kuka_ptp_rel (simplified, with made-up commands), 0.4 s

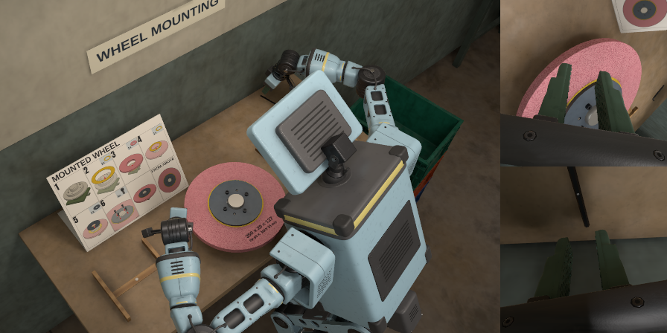R joints 116 58 -93 77 -98 63 -160, 646 -441 58, 37 1 -93, -4 100 -1, 24. L joints 111 85 -70 127 -78 64 -103, 449 303 193, 37 -46 -81, 45 -67 59, 25. Torso joints 373. Base. Camera -183 931 1733, 31 -49 -81, -79 -61 6

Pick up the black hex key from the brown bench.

R: PTP_REL {A1 -2.61, A2 -1.01, A3 -0.33, A4 -1.13, A5 -1.12, A6 -2.71, A7 0.97}
